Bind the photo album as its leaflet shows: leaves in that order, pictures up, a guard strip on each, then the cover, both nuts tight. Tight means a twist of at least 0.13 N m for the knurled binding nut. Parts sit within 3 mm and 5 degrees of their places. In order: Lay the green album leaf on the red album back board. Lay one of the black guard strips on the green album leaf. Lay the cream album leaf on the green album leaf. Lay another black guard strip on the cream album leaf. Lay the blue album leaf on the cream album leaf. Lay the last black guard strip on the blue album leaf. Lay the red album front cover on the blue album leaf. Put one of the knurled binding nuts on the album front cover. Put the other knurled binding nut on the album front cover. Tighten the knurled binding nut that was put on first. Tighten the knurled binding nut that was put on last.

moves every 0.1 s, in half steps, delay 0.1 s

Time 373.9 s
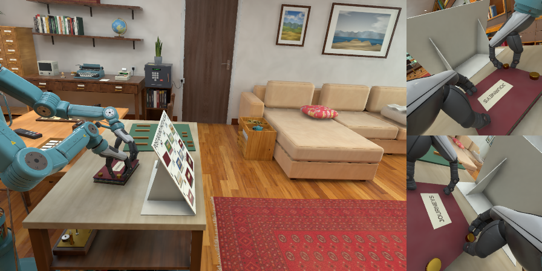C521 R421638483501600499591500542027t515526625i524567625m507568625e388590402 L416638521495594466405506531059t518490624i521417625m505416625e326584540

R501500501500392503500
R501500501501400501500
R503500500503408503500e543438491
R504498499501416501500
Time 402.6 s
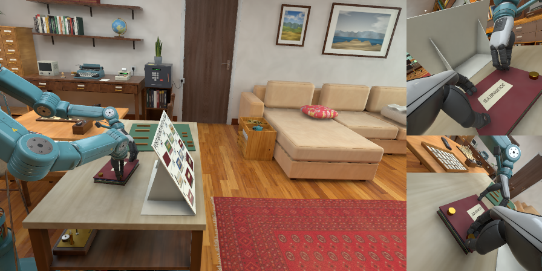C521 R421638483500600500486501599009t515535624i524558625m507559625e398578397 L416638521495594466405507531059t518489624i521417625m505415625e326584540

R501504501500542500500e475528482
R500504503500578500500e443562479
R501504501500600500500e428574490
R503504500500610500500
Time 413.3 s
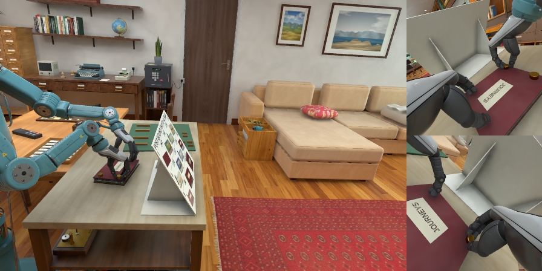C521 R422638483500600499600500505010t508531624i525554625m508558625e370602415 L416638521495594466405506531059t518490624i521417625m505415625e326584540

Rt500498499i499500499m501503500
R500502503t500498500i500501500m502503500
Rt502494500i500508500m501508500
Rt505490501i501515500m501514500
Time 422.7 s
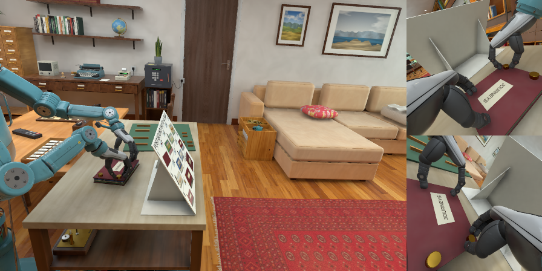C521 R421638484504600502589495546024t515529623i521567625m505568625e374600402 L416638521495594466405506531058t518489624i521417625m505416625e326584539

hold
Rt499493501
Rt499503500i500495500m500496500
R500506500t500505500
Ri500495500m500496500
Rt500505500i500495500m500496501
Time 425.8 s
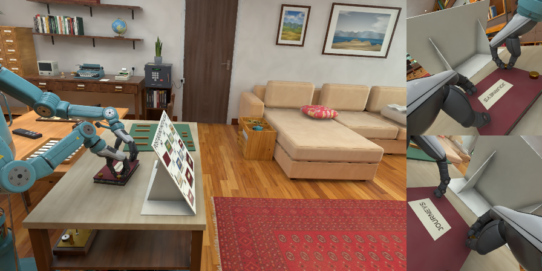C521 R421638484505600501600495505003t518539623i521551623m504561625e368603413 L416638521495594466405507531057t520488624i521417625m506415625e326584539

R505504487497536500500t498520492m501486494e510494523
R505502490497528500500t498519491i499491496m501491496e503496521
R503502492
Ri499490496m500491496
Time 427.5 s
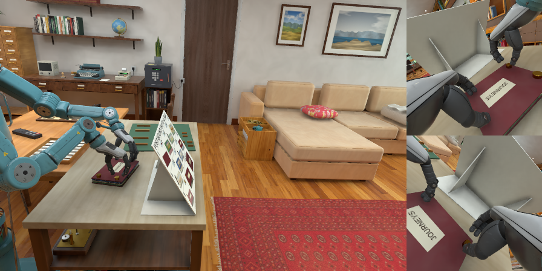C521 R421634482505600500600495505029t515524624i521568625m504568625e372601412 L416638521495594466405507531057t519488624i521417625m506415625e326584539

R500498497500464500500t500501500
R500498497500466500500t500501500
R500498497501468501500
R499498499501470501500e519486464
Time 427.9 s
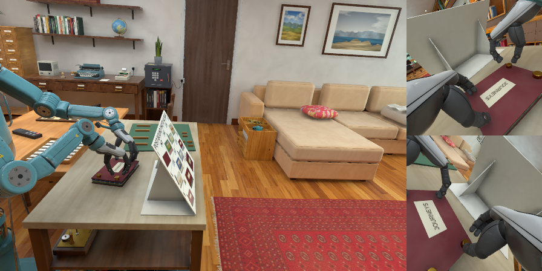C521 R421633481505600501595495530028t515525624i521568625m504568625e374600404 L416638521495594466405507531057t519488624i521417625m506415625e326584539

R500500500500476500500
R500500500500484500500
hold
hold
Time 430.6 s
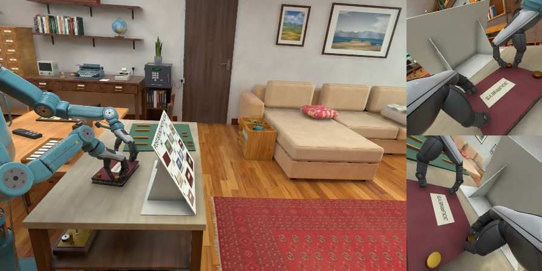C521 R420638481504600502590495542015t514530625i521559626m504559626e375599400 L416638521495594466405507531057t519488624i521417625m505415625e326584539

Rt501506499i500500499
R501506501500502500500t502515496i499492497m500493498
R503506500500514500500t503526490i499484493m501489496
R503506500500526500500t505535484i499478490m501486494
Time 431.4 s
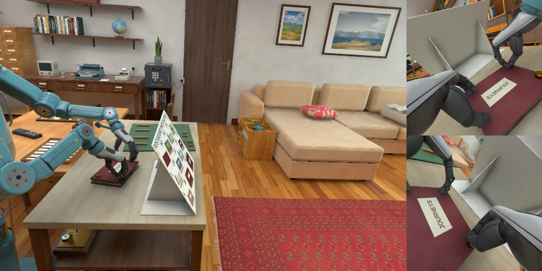C521 R420638482505600502598495519000t522545621i517553623m504554624e371601406 L416638521495594466405507531057t520488624i521417625m506415625e326584539

R500502492499536501500
R500502494497534500500t498521489i498481491m500493497
R500502494499534499500t497522489
R500502494500532500500i497480491m500493497
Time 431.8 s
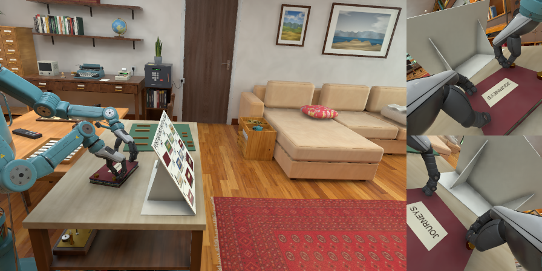C521 R421638481505600500600495494000t522546621i523554625m505550623e368603413 L416638521495594466405507531057t520488624i521417625m506416625e326584539

R500502497500522500500
Ri497479490
Rt498522488i499478489
R497502500m500495497
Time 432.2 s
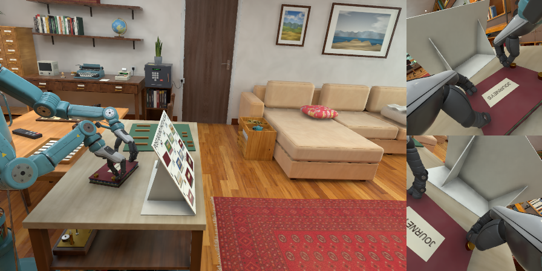C521 R421639480506600499598494482000t521547621i520555625m505548622e367603417 L416638521495594466405507531058t520489624i521417625m506416625e326584539

hold
R499496501t498517492i499482492m500498499e507498499
R500488500t496498500i500498498m499510502
R503480500499498501500t494477503i499517501m499522504
R501480499499494501500t495473503i498523501m499526503
R500484500500488500500t496471502i499521500m500517501
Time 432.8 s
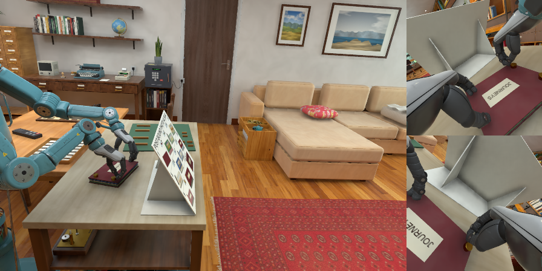C521 R421636480505600499598495483001t519542622i522558625m504558624e368603417 L416638521495594466405507531058t519489624i521417625m506416625e326584539

R497490500500478500500t499484501m500511500
R496496498500472500500t500494500
R494498497500468500500t500499500i500501500
R493498498500466500500
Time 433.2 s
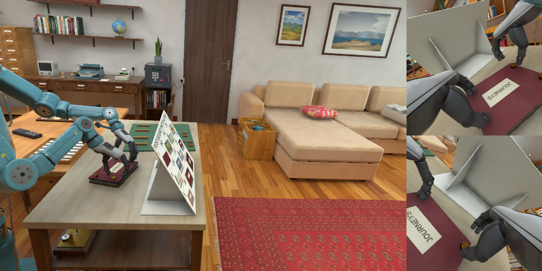C521 R420634480505600500600495497048t515515625i521578625m504577625e369602413 L416638521495594466405507531058t519489624i521417625m506416625e326584539

R494498500500464500500
R496500498501466501500
R494500497501468501500
R496500498500474500500
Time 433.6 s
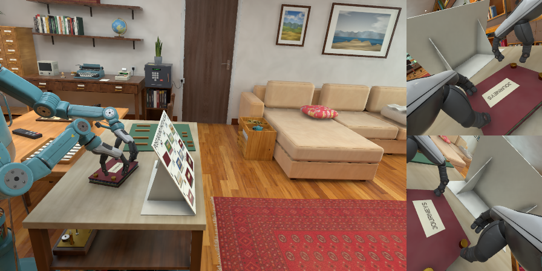C521 R419633479505600501597495522049t515515624i521578625m504578625e371602405 L416638521495594466405507531058t519489624i521417625m506416625e326584539

R497500500500482500500e514490479
R500500500499490501500
hold
hold
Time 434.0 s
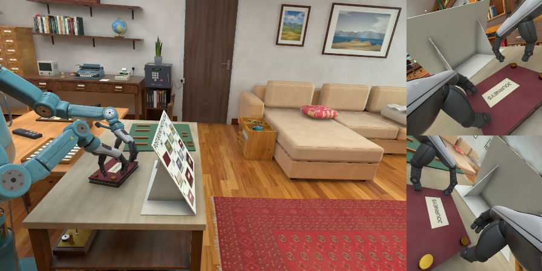C521 R418633479505600501593495536049t515515624i521578625m504578625e373600400 L416638521495594466405507531058t519489624i521417625m506416625e326584539

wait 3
R501502501500498500500
hold
R501502501500500500500
hold
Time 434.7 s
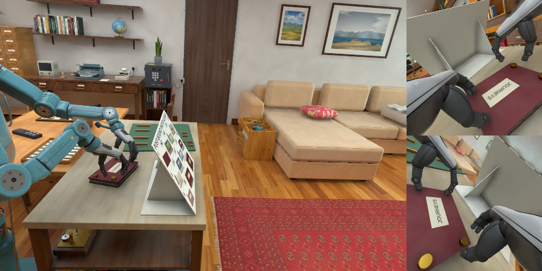C521 R418633479505600501593495536049t515515624i521578625m504578625e373600400 L416638521495594466405507531058t519489624i521417625m506416625e326584539

hold
R491500502500496500500t500506500i500495500m500495500
R481500506500490503500
R470500509500482503500t500505500i500496500m500495500
R460502509499476501500t500505500i500496500m500495500
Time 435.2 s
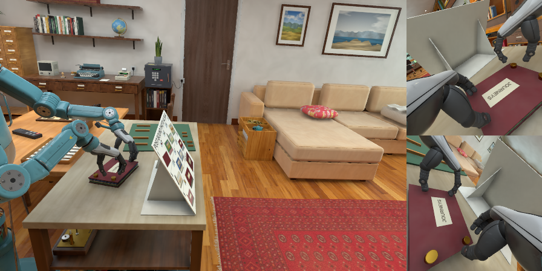C521 R415633480504600502591496541040t515520625i521574625m504574625e373600399 L416638521495594466405507531058t519489624i521417625m506416625e326584539

R451502512497470503500t500504500i500496500
R448502515497468506500t500504499i500498500m500498499
R450500513498470504500t501513497i500492499m500495499
R454500512498474504500t500502500i500499500m500499500
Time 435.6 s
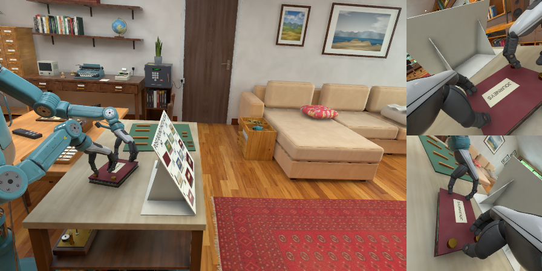C521 R404633482502600501580498559030t515525624i521570625m504570625e373600396 L416638521495594466405507531058t519489624i521417625m506416625e326584539

R466502510498480504500t500507499i500495499m500497500
R477502507499478501500t499494502i500503501m500502501
R490502504499446501500t499495501
R499502501499410501500m500502500
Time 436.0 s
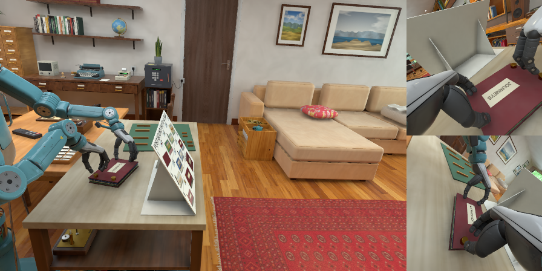C521 R397633484501600500567500574025t515528624i521568625m504568625e373599395 L416638521495594466405507531058t519489624i521417625m506416625e326584539

R503500500501392501500
R503500500501386501500
R506498500500386503500
R506498500500388503500
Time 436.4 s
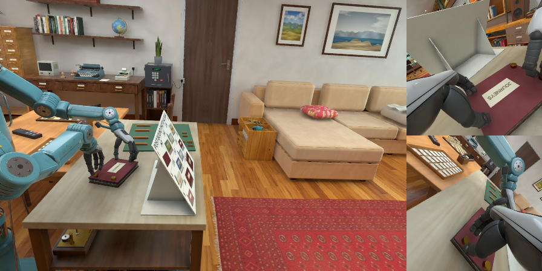C521 R397633483501600499486501599030t515524625i521569626m504569625e391584390 L416638521495594466405507531058t519489624i521417625m505416625e326584539

R504498502503386503500
R503498503503386503500
R501498504500386503500
R500500503499386501500
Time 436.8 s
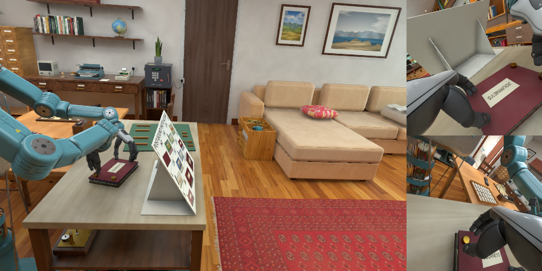C521 R398633483501600500424500566030t515524625i521569626m504569625e397580401 L416638521495594466405507531058t519489624i521417625m506416625e326584539

R501500501499384501500
R501500501499392501500
R501502501498432504500
R501508499498474507500
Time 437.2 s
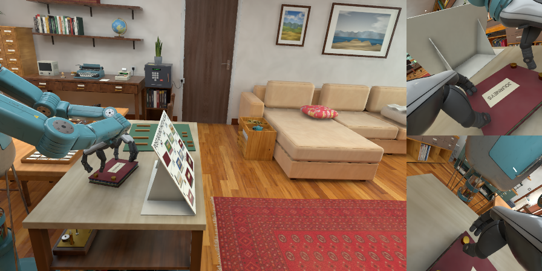C521 R397633484499600501400499494030t515524625i521569626m504569625e399575422 L416638521495594466405507531058t519489624i521417625m506416625e326584539

R502516496498494507500
R503520497
R503522500499500501500
R501520501
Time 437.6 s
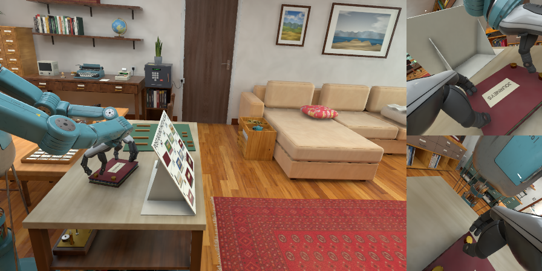C521 R397636483495600500401495488030t515524625i521569626m504569625e398575427 L416638521495594466405507531058t519489624i521417625m505416625e326584539

R500514500
hold
hold
hold
hold
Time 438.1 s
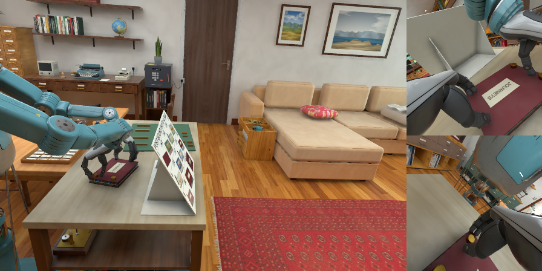C521 R397638483496600500401496488030t515525624i521569626m504569625e397575428 L416638521495594466405507531058t519489624i521417625m505416625e326584539

R500506500t500506500i500494500m500495500
R500508500
Rt500506500i500494500m500495500
Rt500507499i500494499m500495500
Ri500494499m500495500
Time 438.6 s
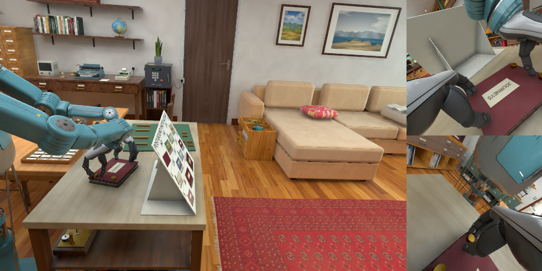C521 R398638483496600500401496489022t515526625i521563626m504564625e397575428 L416638521495594466405507531058t519489624i521417625m505416625e326584539

R499508499500502503500t500507499i500496500m500495500
R500508500500514503500t500506500i501500500m500495500
R500508500499526501500t500506500i500501500m500501500
R499508499499532501500t500507499m500501499
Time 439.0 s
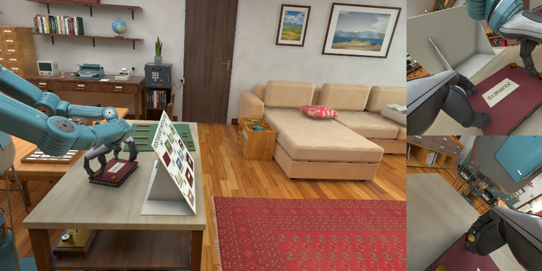C521 R398638483496600500400496495016t514530625i522561626m504560626e397575427 L416638521495594466405507531058t519489624i521417625m505416625e326584539

R499508499500532503500t501508499
R499508499500532503500t502508500
R497508500500532503500t502507498i500495498m500498499
R497508500499532501500t504519493i499486495m501494498
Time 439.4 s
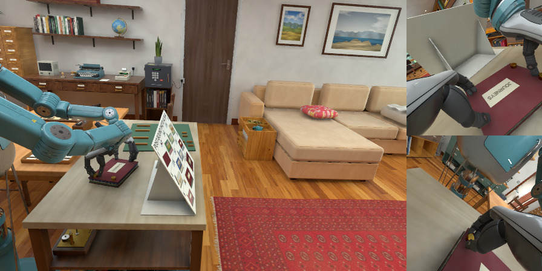C521 R398638483496600501402496517014t512533625i521562626m504561625e398578421 L416638521495594466405507531058t519489624i521417625m505416625e326584539

R497508500499532501500t506530486i499480492m501491496
R499508501500534503500t508533484i498478491m501490496
R497506503501532501500e497506467
R497506503501520501500
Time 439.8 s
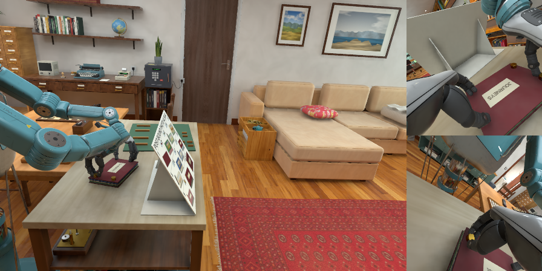C521 R397638483496600502409496542010t510535624i517561625m505558624e397580412 L416638521495594466405507531058t519489624i521417625m505416625e326584539

Ri502477490
Rm500493497
hold
hold
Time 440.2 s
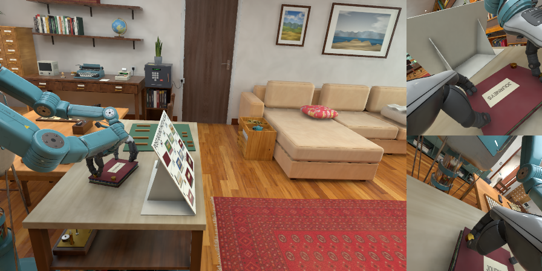C521 R398638484496600503411496545009t511535624i515561625m504556624e397580411 L416638521495594466405507531058t519489624i521417625m506416625e326584539

Rt504517495i503487496m500498499
Rt499500500i499500500m500501500
Rt499499500i499501500m500502501
Rt500499500i499501500m500503501
Rt500498499i499502499m500503500
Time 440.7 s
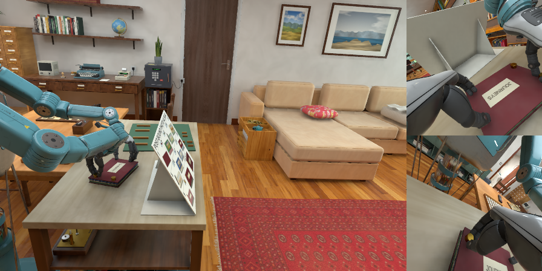C521 R397638484496600503411495545011t510533624i515563625m504557624e397580411 L416638521495594466405507531058t519489624i521417625m505416625e326584539

Rt501498500i499503500m500504500
Rt503490500i501508500m500510501
Rt505488501i503507500m500510501
Rt506487501i503503500
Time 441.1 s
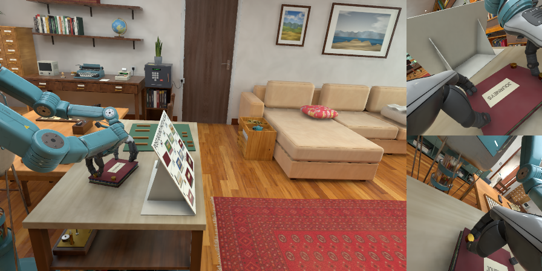C521 R397638484496600503411495545018t510531623i515567625m504562624e397580411 L416638521495594466405507531058t519489624i521417625m505416625e326584539

Rt506489501i503500500m501504500
Rt506490501i503500500
Rt507490502m500501501
hold
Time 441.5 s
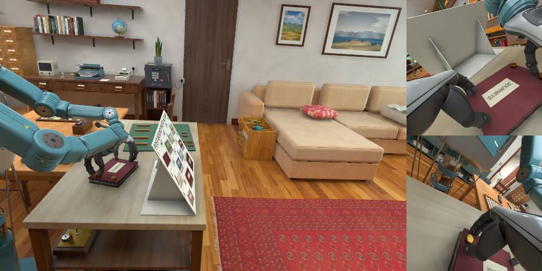C521 R397638484496600503411495545032t515523623i520570625m504570625e397580411 L416638521495594466405507531058t519489624i521417625m505416625e326584539

hold
hold
R503506494t501496501
R502504493499494501500
R503504494499482501500t500497501
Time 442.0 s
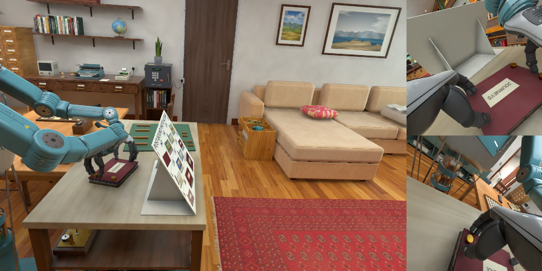C521 R397638484496600503411495545035t517520624i521570625m504570626e397580411 L416638521495594466405507531058t519489624i521417625m505416625e326584539

R503504497500472500500t500498501
R503504497500468500500t499499501
R503506500500468500500
R504506502499468501500t497499500
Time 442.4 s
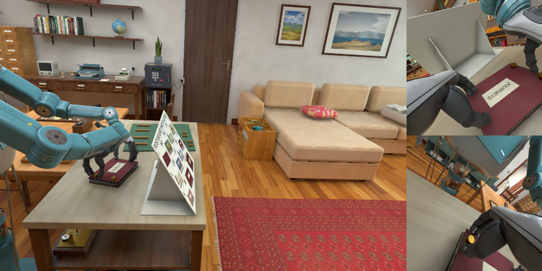C521 R397638483496600501404495526034t519522625i521570625m504570626e397578417 L416638521495594466405507531058t519489624i521417625m505416625e326584539

R504506502499468501500t495498500
R503506503500468500500t494498500
R501504501500468500500t493498500
R501504501500468500500t493498500
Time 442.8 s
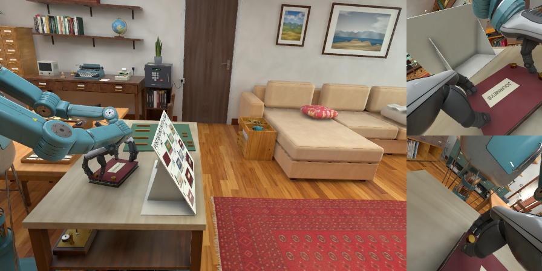C521 R397638483496600500400496504033t518523625i521570625m504570626e397576425 L416638521495594466405507531058t519489624i521417625m505416625e326584539

R501504501501476501500t494498500
R501504501501486501500
Rt496499500
hold
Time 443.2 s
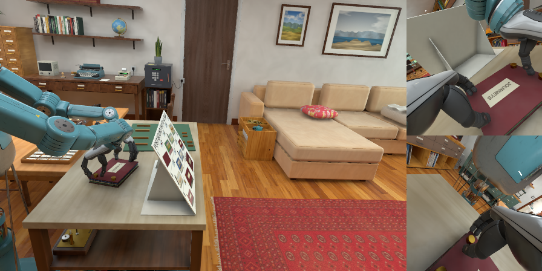C521 R397638483495600500401495490033t514523625i521570625m504570626e397575427 L416638521495594466405507531058t519489624i521417625m505416625e326584539

hold
hold
R501506501t500506500i500496500m500494500
R501508501499498501500t501506500
R500508503t501506500i500496501m500494500
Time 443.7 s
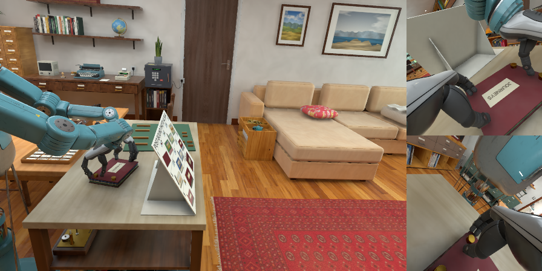C521 R398638483496600500401496489029t514524625i521568625m504567626e397575428 L416638521495594466405507531058t519489624i521417625m505416625e326584539

R499508501t501507499i500496500m500494499
Ri500495500m500494500
R497508500500502503500t500508500i500493500m500495500
R497508500500514503500t500507500m500500499
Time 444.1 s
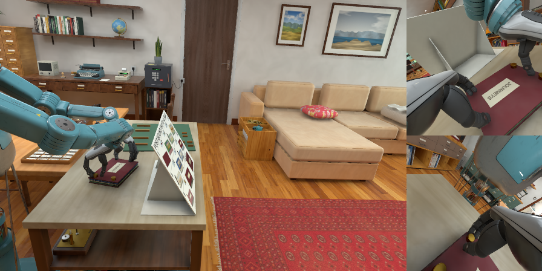C521 R398638483496600499401496489021t515526625i521563626m504561626e397575429 L416638521495594466405507531058t519489624i521417625m505416625e326584539

R499508499499528501500t500508499i500499499m500501499
R499510499499536501500t500511499i500500499
R499510501500538503500t502511499
R499508501500536503500t503511499
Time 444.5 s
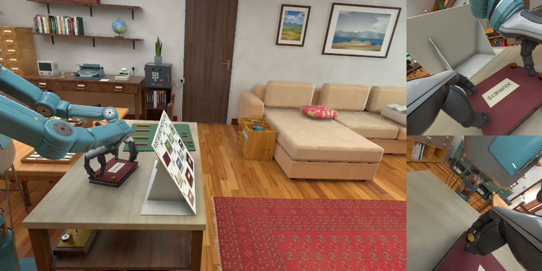C521 R398638484496600500400496508019t512528626i521563626m504562625e397577424 L416638521495594466405507531058t519489624i521417625m505416625e326584539

R499510501500536503500t504513498e502510463
R497510503500536503500
R497508503500538503500t504511499
R498508504500538503500t504508498i500496499m500499500
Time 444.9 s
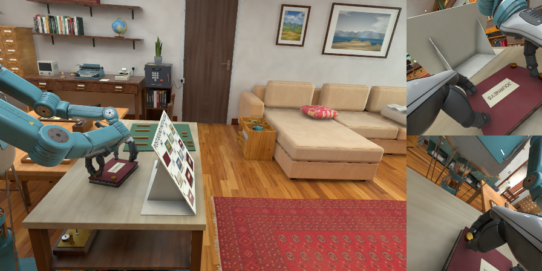C521 R398638485496600502406496533013t511534625i521564626m504561625e398578416 L416638521495594466405507531058t519489624i521417625m505416625e326584539

R498508504500534503500t505519493i499488496m500495498
R497508503500522503500t507530487i499481493m501492497
Rt508534483i499478491m501491496
R497506500
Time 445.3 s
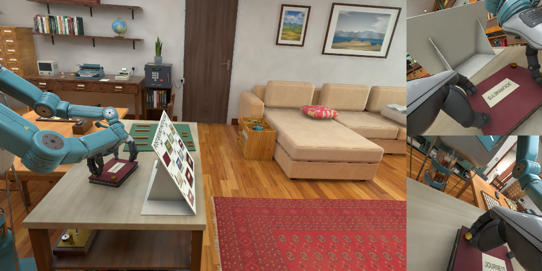C521 R398639486496600503414495551000t509547621i521558624m504556623e397580411 L416638521495594466405507531058t519489624i521417625m505416625e326584539

Rt508519489m500492496
Ri498488494
R504500499t505512493i498490495m500493497
R504496499t504495501i499502500m500502500
R506492500t503476505i501514502m500511501
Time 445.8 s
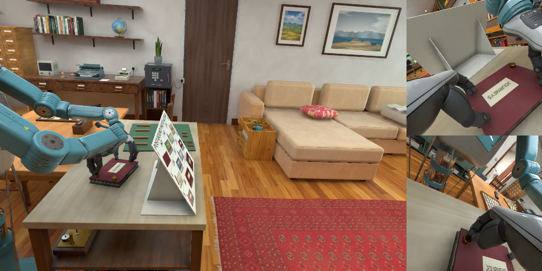C521 R397639486496600503414495551000t512553619i522553623m504558624e397581411 L416638521495594466405507531057t520488624i521417625m505415625e326584539

R507490502t503470506i501518503m500514502
R506486500t503470505i500515502m500510501
R504486496t503474503
R500484500t502487501i499502500
